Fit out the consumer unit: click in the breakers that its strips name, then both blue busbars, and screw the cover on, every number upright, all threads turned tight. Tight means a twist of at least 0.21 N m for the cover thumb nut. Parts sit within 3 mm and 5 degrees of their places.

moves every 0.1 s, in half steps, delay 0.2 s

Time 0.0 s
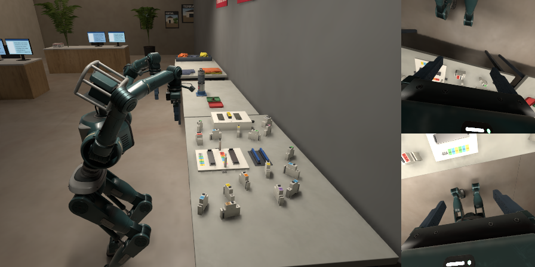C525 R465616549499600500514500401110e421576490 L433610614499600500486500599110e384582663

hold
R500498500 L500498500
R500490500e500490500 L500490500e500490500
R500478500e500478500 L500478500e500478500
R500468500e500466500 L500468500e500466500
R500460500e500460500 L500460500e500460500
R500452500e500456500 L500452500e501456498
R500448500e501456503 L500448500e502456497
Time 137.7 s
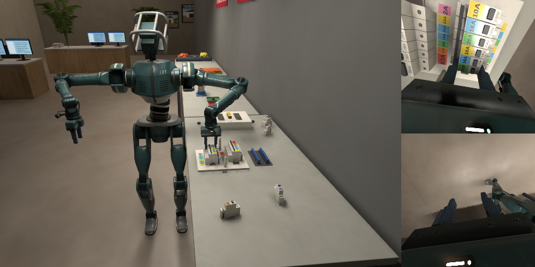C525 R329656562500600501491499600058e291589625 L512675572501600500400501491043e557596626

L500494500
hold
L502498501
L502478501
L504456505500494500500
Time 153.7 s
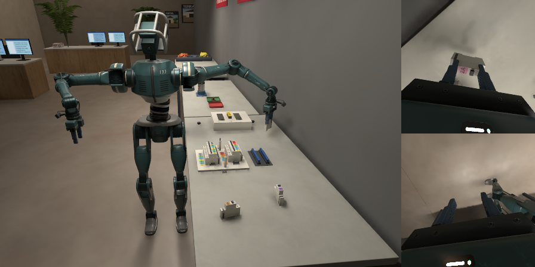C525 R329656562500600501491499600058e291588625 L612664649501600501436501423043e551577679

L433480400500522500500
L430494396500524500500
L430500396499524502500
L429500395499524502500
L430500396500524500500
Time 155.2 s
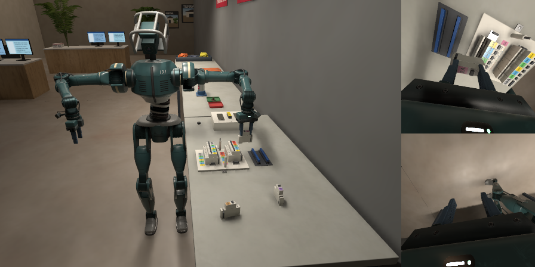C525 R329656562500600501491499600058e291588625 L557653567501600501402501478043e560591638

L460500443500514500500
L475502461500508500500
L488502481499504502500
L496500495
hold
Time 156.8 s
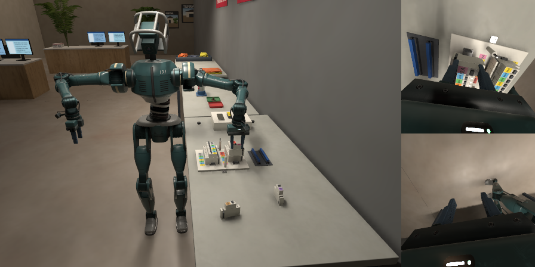C525 R329656562500600501491499600058e291588625 L547665551501600501400501491043e556599623

hold
hold
hold
L502500501
L501506503
L500518500
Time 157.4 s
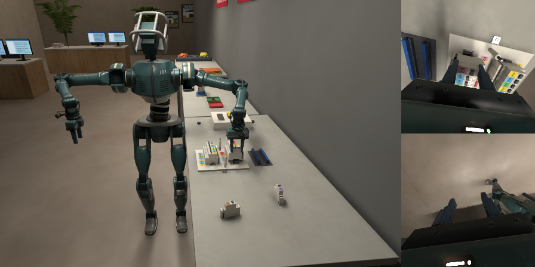C525 R329656562500600501491499600058e291589625 L547669551501600501400501491043e556599623

L500528500501498498500
L500532500
L500532500500500500500
L498530499
L500534500
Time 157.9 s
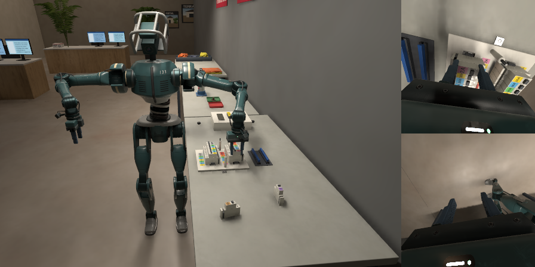C525 R329656562500600501491499600058e291589625 L547675551501600501400501490043e555601622

L500536500
L500532500
L500514500
L500498500
L500494500
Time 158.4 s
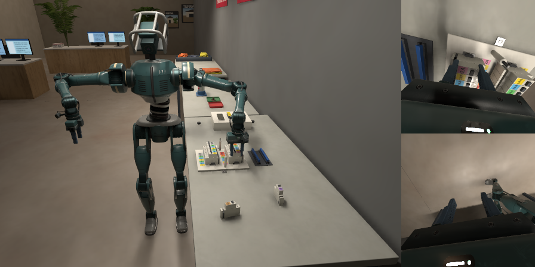C525 R328657562500600501491499600058e291589625 L547675551501600501400501490043e555602622

hold
L498492499
hold
L498494499500500500515
hold
hold
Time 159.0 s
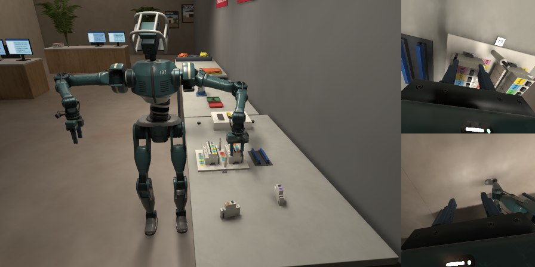C525 R329656562500600501491499600058e291589625 L547675551501600501400501490043e556601623

hold
L502498501
L502480501
L504460505500500500468
L523448516
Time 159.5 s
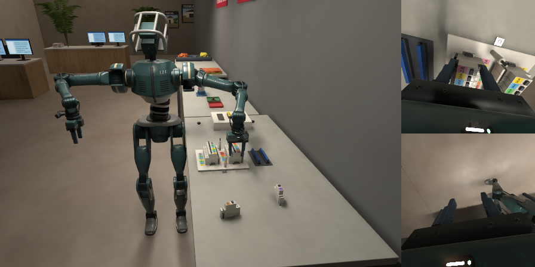C525 R329656562500600501491499600058e291589625 L547673551501600501400501490058e556601623

L548446532
L574466548500502500500
L591488561
L598504565
L593514562
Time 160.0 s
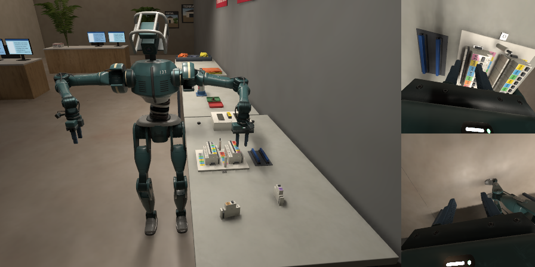C525 R328656562500600501491499600058e291589625 L558662559501600501400501491026e559594634

L567538544
L536558525
L515558509
L503544502
L498524499
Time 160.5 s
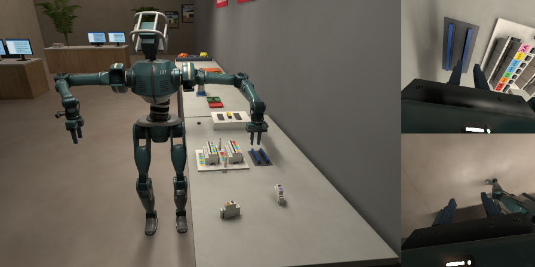C525 R329656562500600501491499600058e291589625 L576671571501600501400501491026e560593639

hold
hold
L500500500
L502502501
L506518499
L508534495
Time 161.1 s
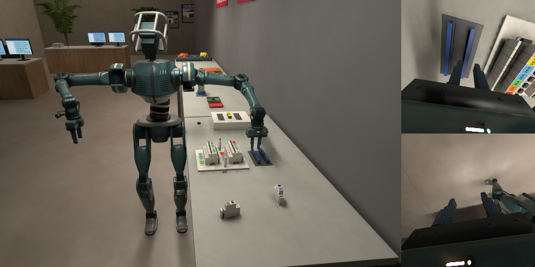C525 R328656562500600501491499600058e291589625 L576675571501600501400501491026e559594639

L505540496
L501536498500500500474
L500522500
L500510500
hold
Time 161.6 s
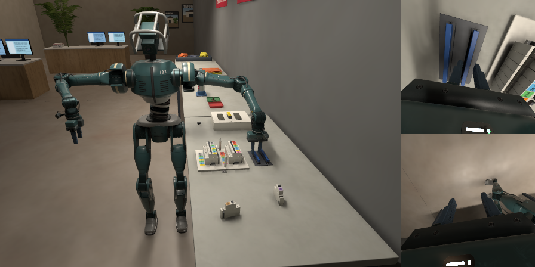C525 R329656562500600501491499600058e291589625 L577683571501600501400501491020e559598635

hold
hold
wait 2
L500478500
L497452501
L487420499500500504500
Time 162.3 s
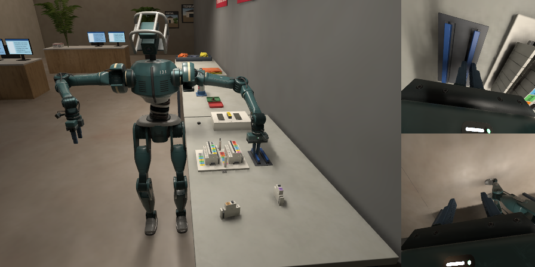C525 R328656562500600501491499600058e291589625 L577683571501600501400501491008e559597636

L469404497500500507500
L436408493498500515500
L404424492498500522500
L379452491499500528500
L369478487498502529500
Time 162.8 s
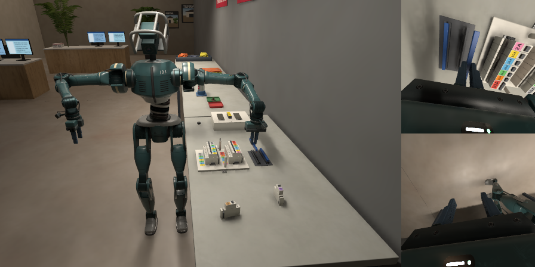C525 R329656562500600501491499600058e291589625 L567662570493600499401493491008e560590642

L365494487497502531500
L366500488497500531500
L386518491498500527500
L415536492499500521500
L448546496499500513500e498512480
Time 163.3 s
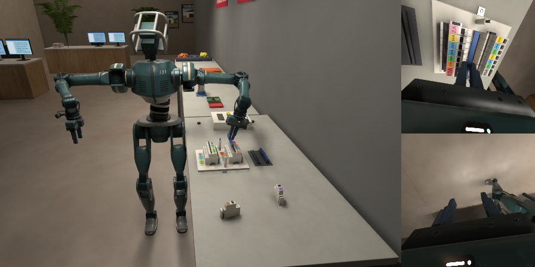C525 R328656562500600501491499600058e291589625 L533658567468595498406468492008e560592640

L478542498
L495524497499500502500
L500510500
hold
hold
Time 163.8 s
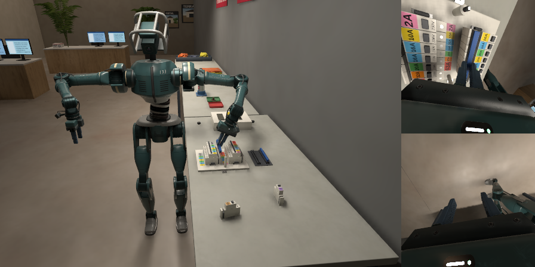C525 R329656562500600501491499600058e291588625 L524667566460592497409460492008e559594637

L497510501
L496520500500498500500
L496522500
L497516498
L497512501
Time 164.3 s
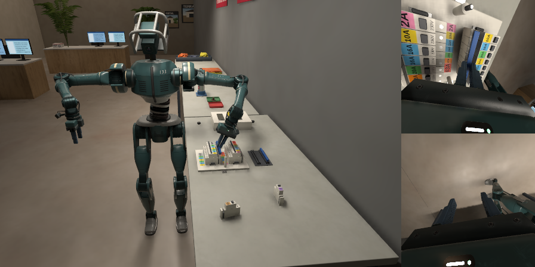C525 R329656562500600501491499600058e291588625 L523670566460592497409460491008e559595636

L500508500500500500510
L500506500500500500505
L503502499
L504490500500500496500
L511484502503500488500
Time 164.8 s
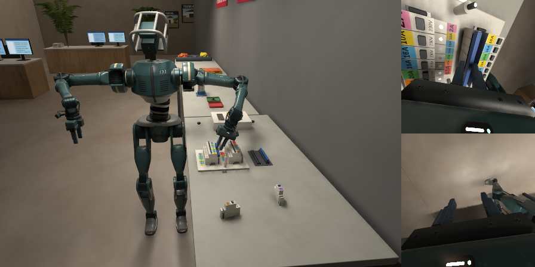C525 R328656562500600501491499600058e291588625 L523672566460591497409460492014e559596636

L502482501502500478500
L494486501504500467500
L491490499504500463500
L492496497504500463486
L492498497501500468500
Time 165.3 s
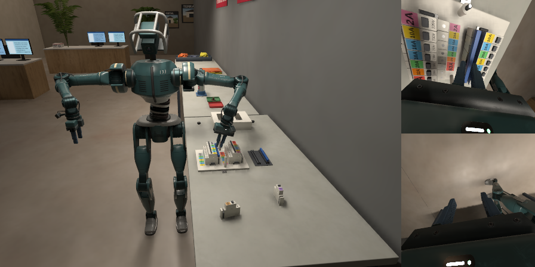C525 R328656562500600501491499600058e291588625 L523669566478598499403478491013e559595635

L493500500501500475500
L496500500502500485500
hold
hold
hold
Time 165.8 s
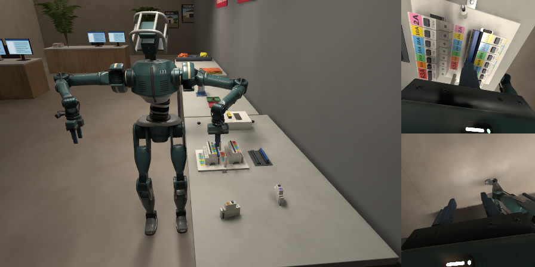C525 R328656562500600501491499600058e291588625 L521668565501600501400501491000e557598628

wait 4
L499502502
hold
L499502502
hold
hold
L501512498
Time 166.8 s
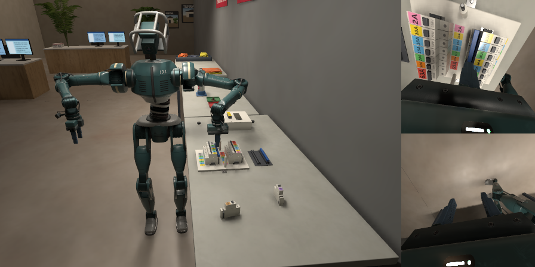C525 R328656562500600501491499600058e291588625 L521669566501600501400501491000e557598628

L501524498
L500526500
L500524500
L500528500
L500536500
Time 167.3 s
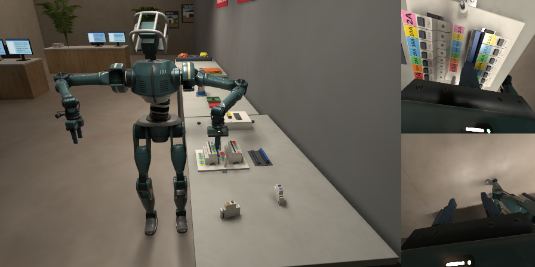C525 R328656562500600501491499600058e291588625 L522672566501600501400501491000e557600628

L500538500
L500536500
L500522500
L500504500
L500486500
L500472500
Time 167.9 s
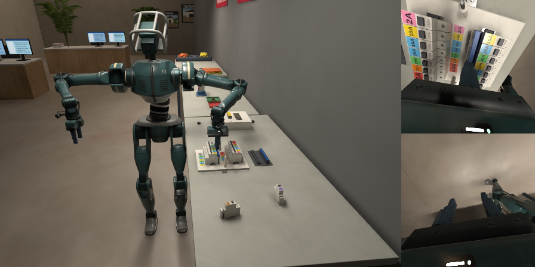C525 R328657562500600501491499600058e291588625 L522672566501600501400501491000e557600628

L499474502
hold
hold
hold
L509482501500500500526
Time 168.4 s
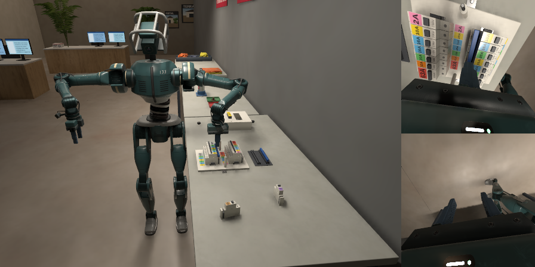C525 R328656562500600501491499600058e291588625 L522668566501600501400501491000e557599628

L522466502
L553470505
L585486508
L607498510
L616502510
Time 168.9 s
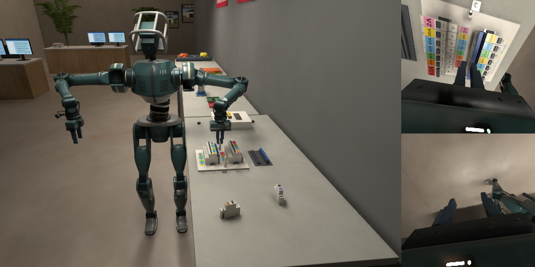C525 R328656562500600501491499600058e291588625 L529663566501600501400501491020e559595634

L619500510498500499500
L620500508
L619500510
L620502511
L616508510
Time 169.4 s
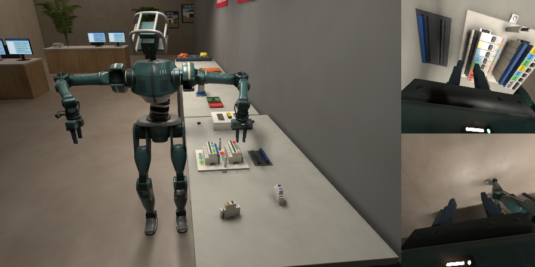C525 R328656562500600501491499600058e291588625 L557663569500600501400501491026e560591641

L608518508
L584538505
L556554504
L528556503499502497500e498512480
L510542499
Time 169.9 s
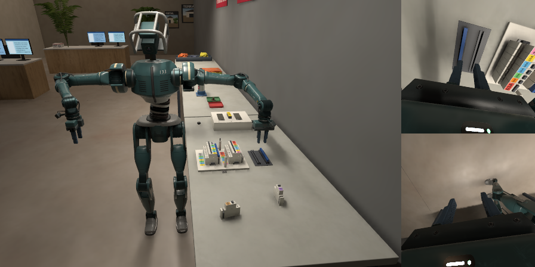C525 R329656562500600501491499600058e291588625 L587668572500600501400500491026e559595637

L501522498
hold
hold
hold
hold
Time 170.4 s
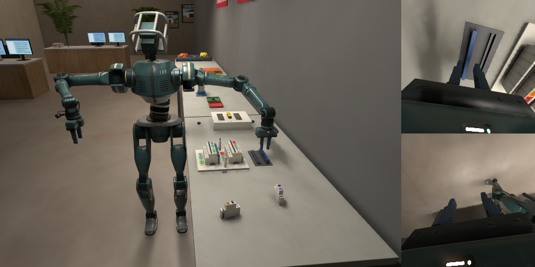C525 R328656562500600501491499600058e291589625 L590676572501600500400501491026e559595635

hold
L499500497
hold
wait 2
L500516500
L500532500
